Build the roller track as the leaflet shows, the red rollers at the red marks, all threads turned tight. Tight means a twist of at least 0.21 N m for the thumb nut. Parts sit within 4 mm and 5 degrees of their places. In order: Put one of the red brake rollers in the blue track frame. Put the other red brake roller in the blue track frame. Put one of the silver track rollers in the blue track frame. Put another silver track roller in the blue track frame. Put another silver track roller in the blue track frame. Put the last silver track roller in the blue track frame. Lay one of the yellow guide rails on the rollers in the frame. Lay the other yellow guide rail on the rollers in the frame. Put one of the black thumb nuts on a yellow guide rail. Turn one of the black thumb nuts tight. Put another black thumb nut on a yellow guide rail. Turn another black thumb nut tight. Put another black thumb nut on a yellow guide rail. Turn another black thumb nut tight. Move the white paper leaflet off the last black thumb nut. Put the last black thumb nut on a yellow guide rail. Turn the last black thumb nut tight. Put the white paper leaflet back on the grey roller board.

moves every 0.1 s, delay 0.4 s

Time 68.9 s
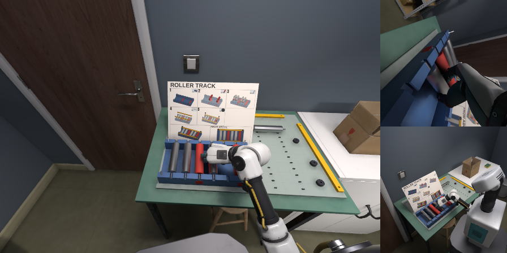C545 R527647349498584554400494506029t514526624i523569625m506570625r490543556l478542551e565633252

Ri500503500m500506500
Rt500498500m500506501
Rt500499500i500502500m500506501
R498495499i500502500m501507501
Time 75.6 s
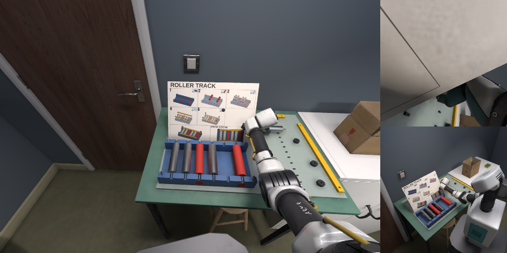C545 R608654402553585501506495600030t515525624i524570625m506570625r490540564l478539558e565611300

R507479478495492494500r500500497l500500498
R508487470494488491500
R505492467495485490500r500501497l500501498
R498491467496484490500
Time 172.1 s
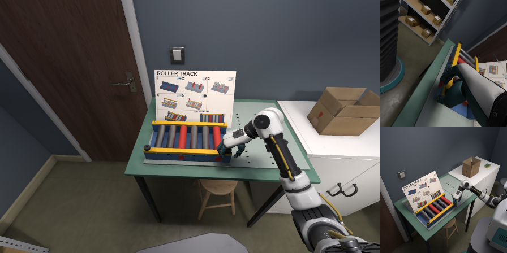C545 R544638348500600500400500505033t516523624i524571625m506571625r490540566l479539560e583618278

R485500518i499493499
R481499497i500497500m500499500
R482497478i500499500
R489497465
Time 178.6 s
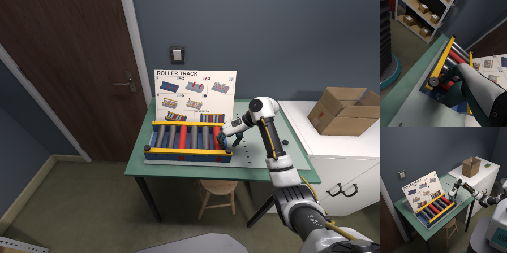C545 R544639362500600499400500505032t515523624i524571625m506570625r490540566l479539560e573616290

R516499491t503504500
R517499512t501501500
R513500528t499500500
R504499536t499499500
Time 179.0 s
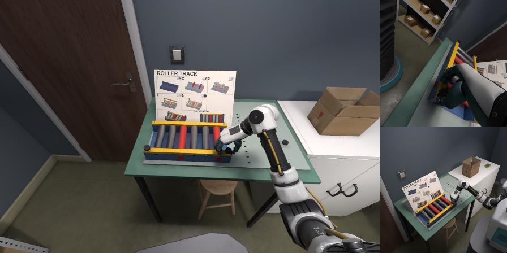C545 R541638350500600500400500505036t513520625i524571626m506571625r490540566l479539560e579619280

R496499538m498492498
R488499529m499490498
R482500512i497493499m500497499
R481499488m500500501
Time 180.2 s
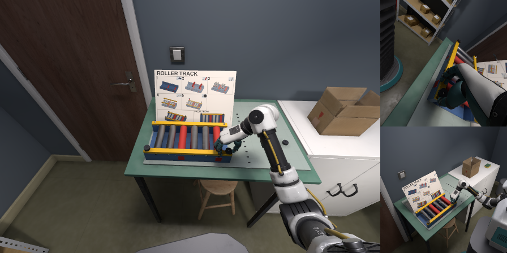C545 R541639350500600500400500505037t511519625i524570626m506571626r490540566l479539560e579619280

R496499540m498492498
R488499528i497496499m498490497
R482499510i497493499m499498499
R481499487i499498500
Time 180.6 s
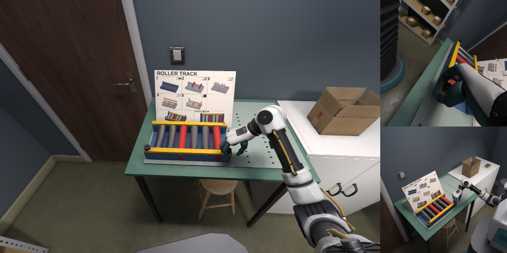C545 R547638352499600499400500504036t516523625i524571625m509578627r490540566l479539560e584616282

R485497470m500502501
R495498461
R504498463i501501500
R511499474t513506500
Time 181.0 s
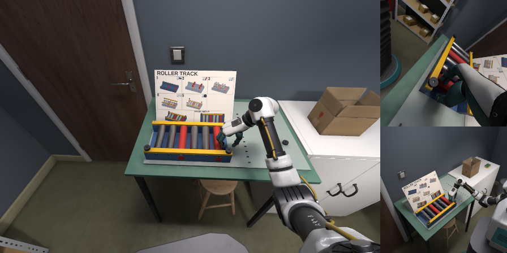C545 R544639362500600499400500505032t515523625i523571625m506569624r490540566l479539560e573616290

R516498490t505504499
R517499512t501501500
R513499528t499500500
R503499536
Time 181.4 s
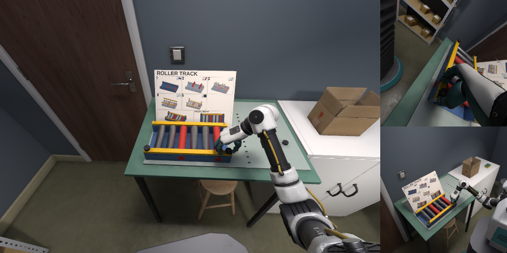C545 R541639350500600500400500505036t512519625i523570625m506571625r490540566l479539560e579619280

R496499539m498492498
R488499528i498496500m499490498
R482499511i497493499m500498499
R481499487i499498500
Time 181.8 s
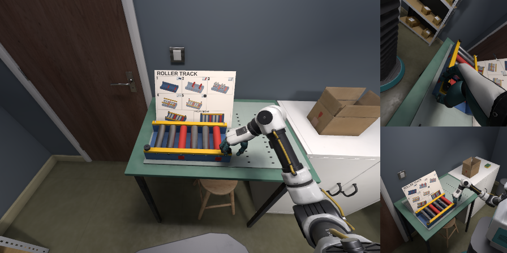C545 R547639351500600500400500505035t516523624i524571625m507574626r490540566l479539560e584616282

R485497470
R495498462
R503498466i500501500m500501501
R508500488t513506501
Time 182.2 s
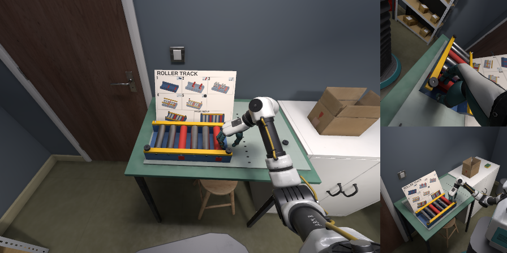C545 R544639362500600499400500505032t515523624i524571626m506569625r490540566l479539560e573616290

R510500514
R506501519t501501500
R501500510t499500500
hold
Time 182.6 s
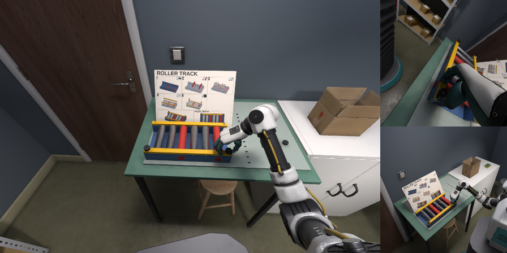C545 R541639351500600500400500505036t511519624i523570626m506571625r490540566l479539560e578619280

hold
hold
hold
Rt500506500i500494500m500493500
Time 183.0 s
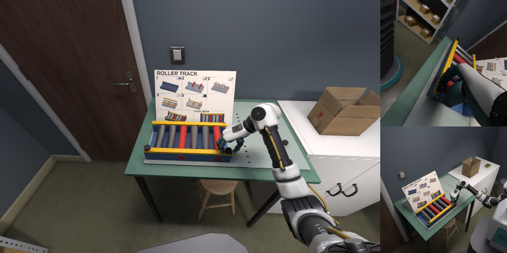C545 R544639355500600500400500505033t516523625i523571625m506571626r490540566l479539560e578618284

Rt500512500i500488500m500487500
Rt500512500i500488500m500487500
Rt500503499i500498499m500499499
Rt501514495i499495497m499496496r500500498l500500498
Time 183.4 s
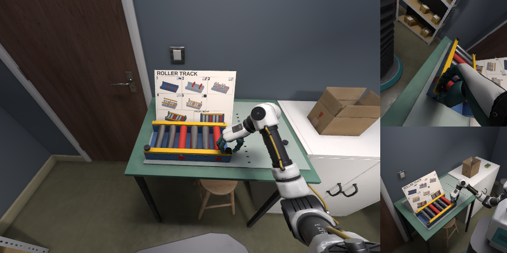C545 R544639355500600500400500505033t515523625i523571625m506571626r490540566l479539560e578618284

Rt503526489i498490495m499491493r500500497
R500499499500502500500t503530488i498486495m499487494l501500497
R499498499501513500500t503528488i498485495m500487494r500500497l501500497
R499497499501525500500t504528489i497483495m500485494r500500497
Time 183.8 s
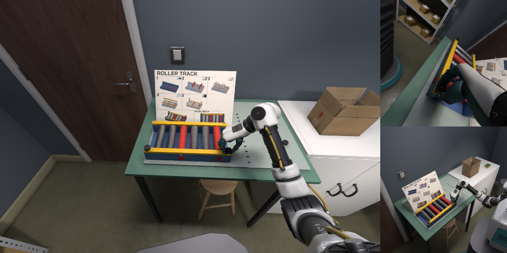C545 R544639355500600500400500505021t515528626i524565627m507563627r490540566l479539560e578618284

R499497499500532500500l500500498
R499498499500533500500r500500497l500500498
R499498500500533500500t510529488i497485495l500500498
R500498500501533499500
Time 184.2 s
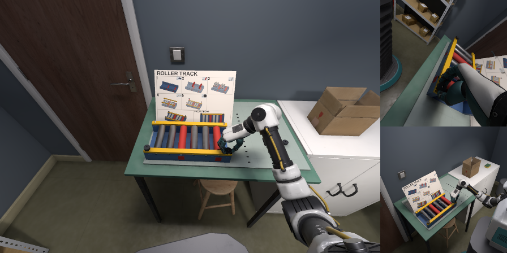C545 R544639355500600500401500512019t514531624i524566625m506564625r490540563l479539557e579618282

R500498501501533499500t514529488i498487495m498483492r500501498l500501498
R500498501500533499500
R499498500500534500500t516529488i497486495m498484493r500501498
R499498499500534499500
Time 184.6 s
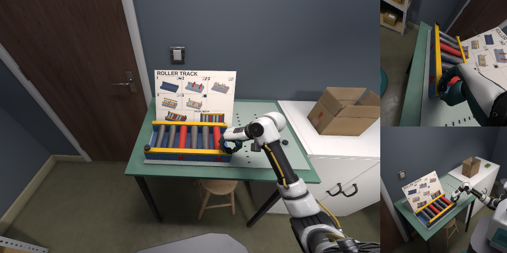C545 R544639355500600500416500554018t508531623i524563625m507565625r490540560l479539554e582621273

R499497499500534499500t519528488r499501499l500501499
R500497500500531499500t520529488
R501498501500521499500
Rt521529487m500483492r500501499l500501499
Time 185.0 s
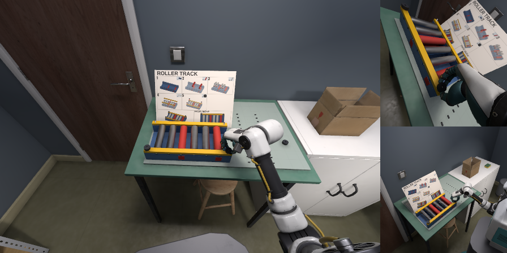C545 R544639355499600500449500586016t506532623i526563625m506563625r491541558l479540552e572628267

hold
Rt522530487i496487495r500501499
R501498500
Rt511516496i497493498m499491497
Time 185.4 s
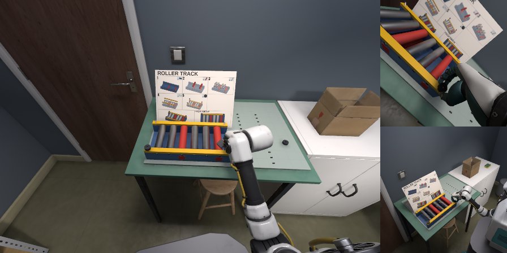C545 R544639355499600500486500599016t507532623i525561625m505565625r490542557l478541551e555633264

Rt499500500i500499500m499500500
Rt499498500i500501500m500502500
Rt499496499i501503499m500505500
Rt501489500i500509500m500511500r500499502l500499502
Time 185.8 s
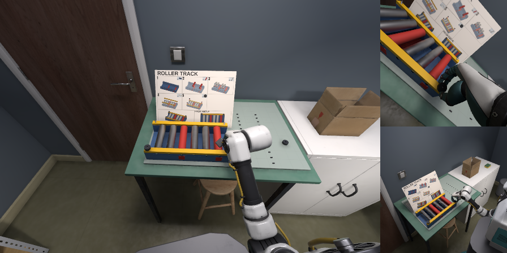C545 R544639355500600500487500599017t509531623i525563625m507565625r490543556l478542551e554633264

Rt504488500i499512500m500510500r500497504l501498503
Rt505492501i498509500m500505500r500498506l501498506
Rt505497501i498503500r500499504l500499503
hold
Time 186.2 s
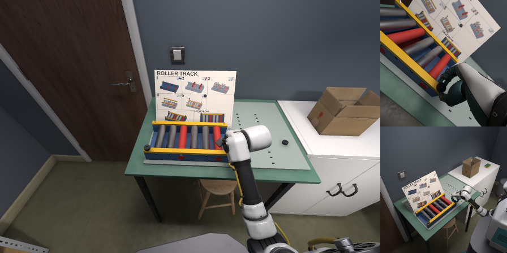C545 R544639355500600500488500599022t508529624i526565625m506567625r490543556l478542551e554633264

Rr500500502l500500502
R499493500
R499482500r500500502
R508479504499499498500r500500502l500500502
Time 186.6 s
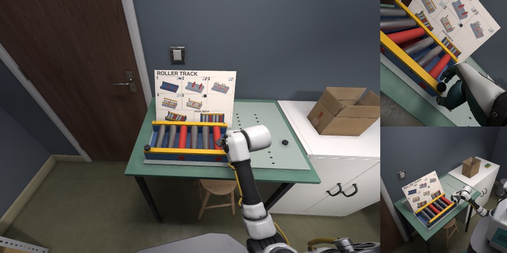C545 R544639355500600500488500599042t512518624i524576625m506575625r490540560l479540555e553633265

R522487512497496495500r500500502
R537499519496495494500r500500502
R547506522496496494500t501500500r500500502l501500501
R551509521496497494500
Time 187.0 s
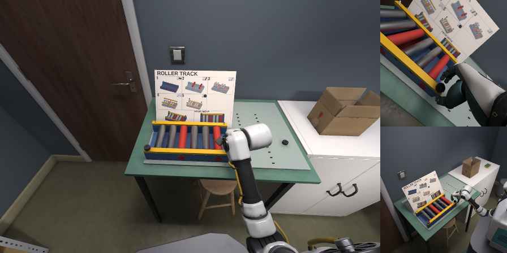C545 R544638355500600500488500599042t514518625i524575625m506575625r490540563l478540557e553632266

R552509520496498495500l501499501
R551507519497499497500
R552507518498499498500
R553507518499498500500
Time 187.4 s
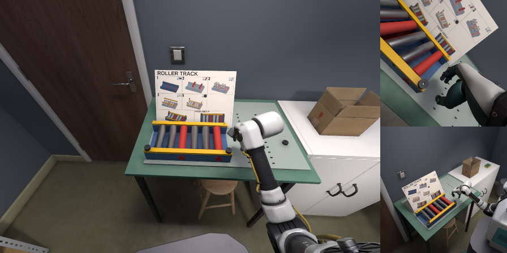C545 R556634361507600496483505598042t514518625i524575625m506575625r490540565l478540559e571626273

R553508518500498502500
R554507516502498504500
R556507514503498506500
R556506511505499506500
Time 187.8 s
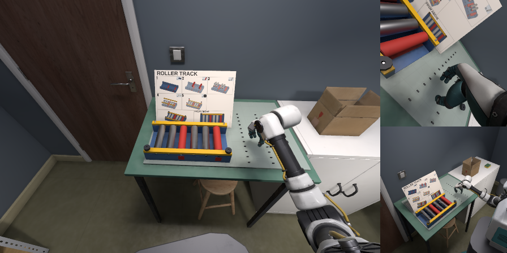C545 R580639370513599490481512597042t515518625i524575625m506575625r490540566l479539560e588616277

R556506509507501506500
R546509505507502504500
R529514501505502503500
R512515499
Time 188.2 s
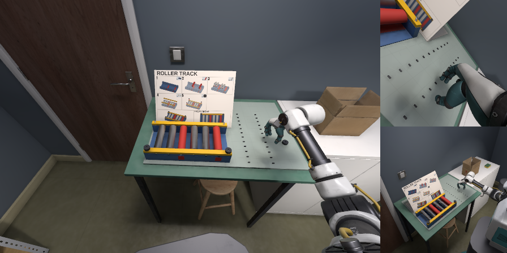C545 R603643377507599491477510597042t515518625i524575625m506575625r490540566l479539560e599605279

R502508499
hold
hold
hold
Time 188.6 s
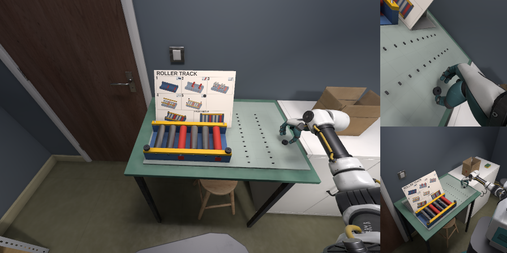C545 R621648380500600499478501598042t515518625i524575625m506575625r490540566l479539560e603598281

hold
hold
R498497499
hold
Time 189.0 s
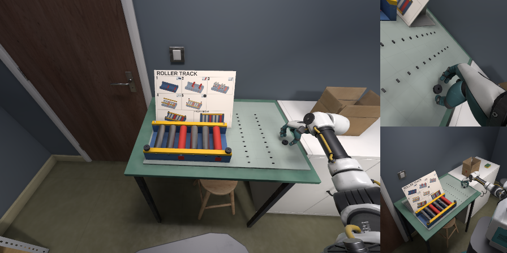C545 R623650380500600500478500598042t515518625i524575625m506575625r490540566l479539560e603599281

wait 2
R499504499
R499510498501500500500
R498513498
R498512498
R498507499500501500500
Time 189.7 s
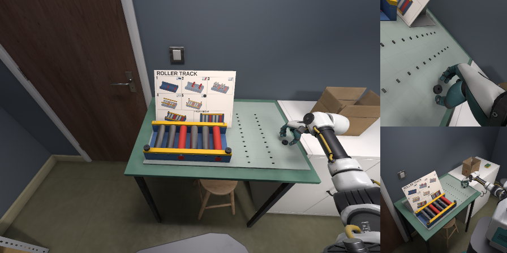C545 R622650380500600500478500598042t515518625i524575625m506575625r490540566l479539560e603599281

hold
hold
Rt500501500
hold
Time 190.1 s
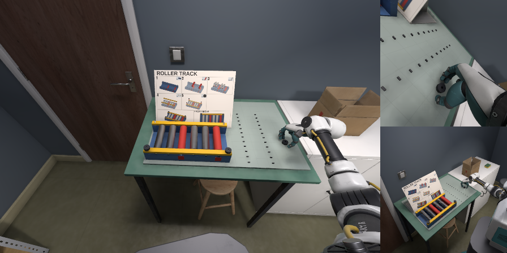C545 R622655379500600500478500598042t515518625i524575625m506575625r490540566l479539560e601601281

Rt500512500i500488500m500488500
Rt500513500
Rt500513500i500488500m500488500
Rt500503499i500498499m500498499
Rt500507497i499498499m500497498r500500498l500500498
Rt501513496i499496498m500495497r500500497
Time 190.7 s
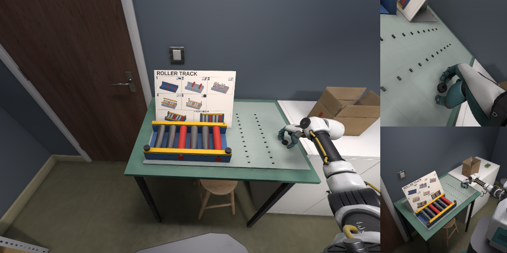C545 R622656379500600500479500598038t515520625i524573625m506573626r490540566l479539560e601601281

R499492499t501514496i499495499m500494498l501500497
R499482499i499494498m500493497r500500497l501501497
R491475502501498500500m500492497r500500497
R475475507500495501500i499493498r500500497l501500497
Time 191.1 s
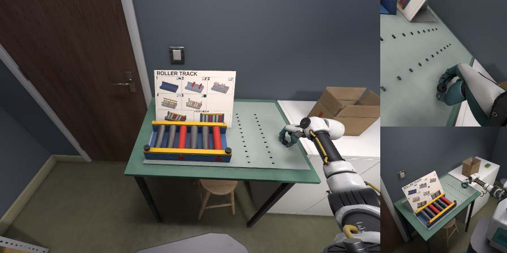C545 R622656379500600500479500598022t515527625i524564625m506565625r490540566l479539560e601601281

R460479512500492501500i499494499r500500497l500500498
R450483515500490501500
R447486516500489501500r500501497l500500498
R447486516500489500500
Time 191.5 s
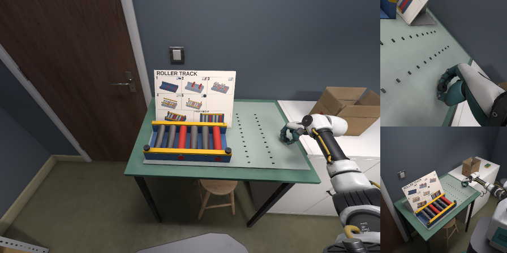C545 R621651380500600501478499598020t515529624i523564625m506565625r490540562l479540556e602600280

R447485515500489500500
R447485514499489499500r499501498l500501499
R448484513499490499500
R446484512499490499500
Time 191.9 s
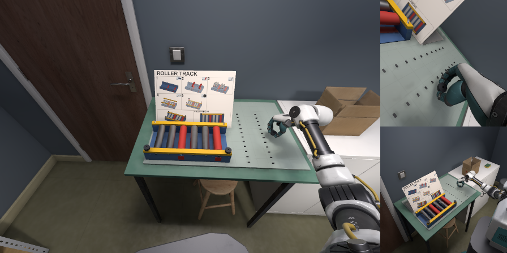C545 R603644386498600500466499594020t515529624i524564625m507565625r490540559l479540554e596603286

R446484510500490499500
R446484509500490500500r500502499l500501499
R446484508500490500500
R447484507501490500500
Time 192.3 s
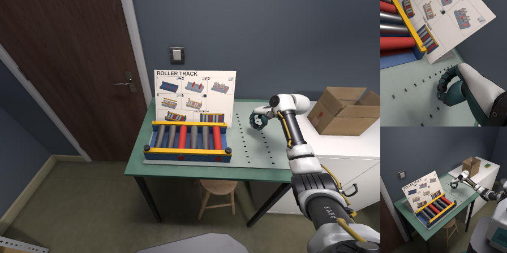C545 R582639392499600499452500588020t515529624i524564625m507565625r490541557l479540552e582606296

R455492505502492500500
R470504502501495500500
R485510500500497500500
R495505499
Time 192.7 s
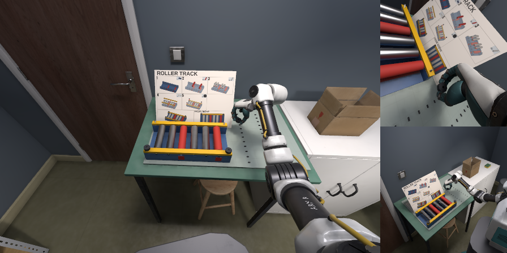C545 R560633397500600499440501580020t515529624i523564625m507565625r490543556l478541551e567606304

hold
hold
R499500498
R498502498
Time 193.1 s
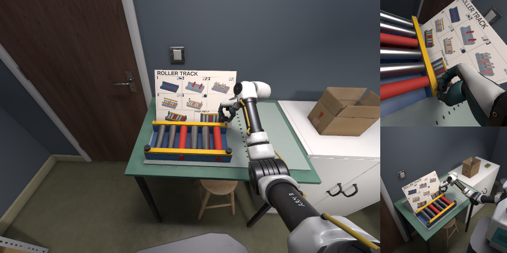C545 R547633399500600500433500574020t515529624i524564625m507565625r490543556l478541551e558606306

R498503498
R499502498
R500502499
R500502499
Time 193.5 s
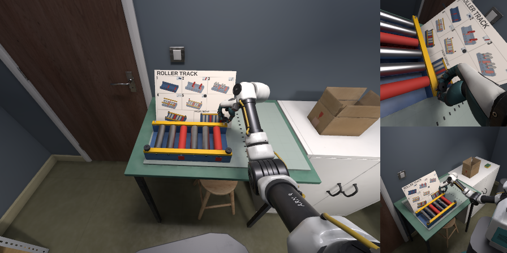C545 R546634399500600500433500574020t515529624i524564625m507565625r490543556l478541551e557606306

R500502499
R499501498
hold
hold
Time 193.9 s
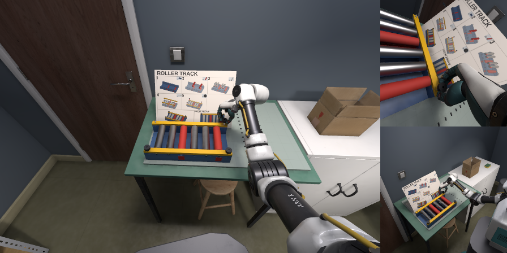C545 R546636399500600500433500574020t515529624i524564625m507565625r490543556l478541551e557607306

hold
R499501499
R499503499
R499503499
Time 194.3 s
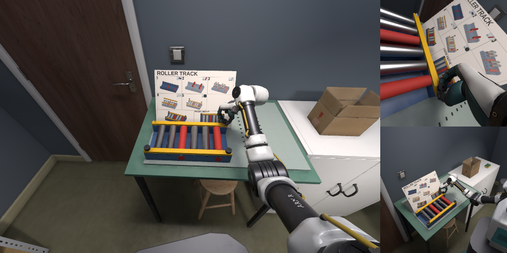C545 R546637398500600500433500574020t515529624i523564625m507565625r490543556l478541551e557607305

hold
hold
hold
R499498498t500507499i500497499m500496499
Rt501500500i500500501m500499500
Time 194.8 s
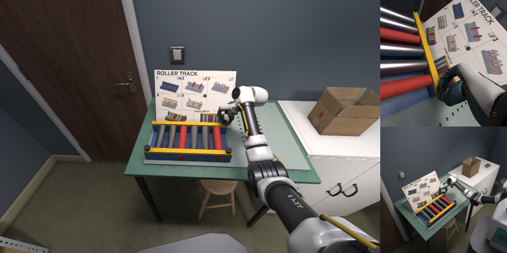C545 R546638399500600500433500574020t515529624i523564625m507565625r490543556l478541551e557607305

Rt500498500i500502500m500502500
Rt500496500i500504500m500504500
Rt500496500i500505500m500505500
Ri500504500
Ri500503500r500499504l500500502
Ri500502500l500499503
Rr500498507l501498506
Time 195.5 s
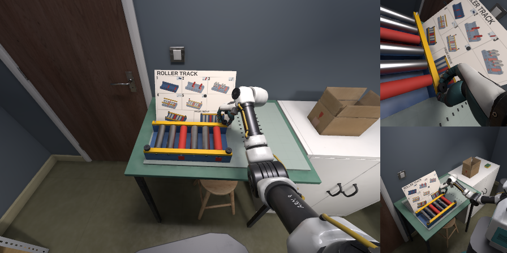C545 R546638398500600500433500574026t515525624i524566625m507568625r490543556l478541551e557608305

hold
R496498492r500500503l500500503
R489498480r500500502l500500502
R494499480r500500502l500500502
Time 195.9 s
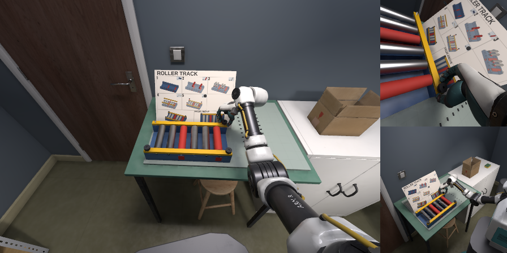C545 R546638399500600500433500574032t515523624i524570626m507570625r490542559l478541553e557608305

R512499495r500499503l501499502
R525498513r500500502
R527499525r500499501
R518500527m498490498
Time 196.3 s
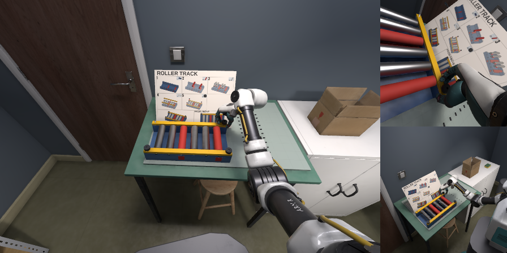C545 R544638394500600500433500574033t515523624i524570626m507571626r490541564l478540558e557610302

R504499522i498494499m499496499
R485497510m500499500
R471496496501500500500m500501500
R468497482i500501500
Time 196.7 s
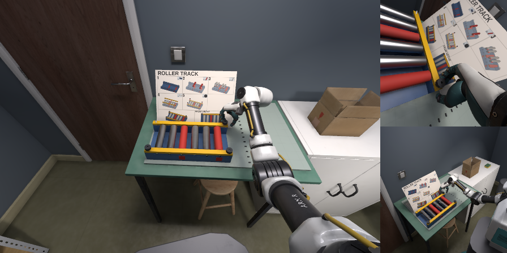C545 R551638399500600500432500574037t515523624i525576626m507574626r490541566l479539559e561607306

R473498472
R482499470t507505500
R498499476t506507499
R515499488t501502500
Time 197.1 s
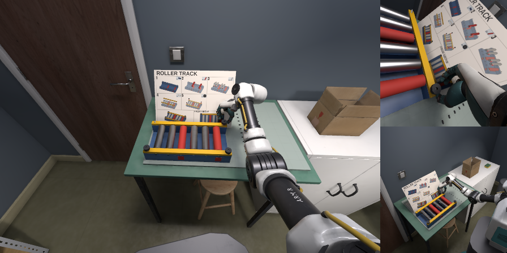C545 R547639403500600500433500574032t515523624i523570625m506570625r490540566l479539559e555603309

R527499503
R529499516t499499500
R528498525
R517499526i500498500m499492499
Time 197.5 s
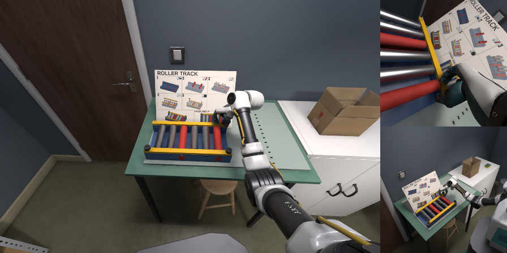C545 R542638393500600501433499574032t516523624i523571625m506571625r490540566l479539559e555612301

R502499521i499494499m500497499
R484498510m500499500
R472497495m500501500
R469497482
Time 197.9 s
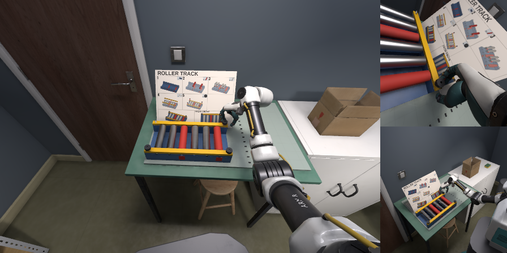C545 R552639400499600500433499574035t515523624i524575626m506572625r490540566l479539559e561607305

R473498472i500501500
R482498470t507505500
R498498476t506507500
R515499488t501502500
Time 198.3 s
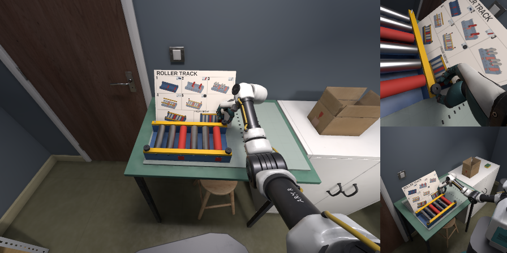C545 R546639403500600501433500574034t511521624i524570625m506570625r490540566l479539559e555603309

R527499502
R529499516
R528498526
R517499526m499491498
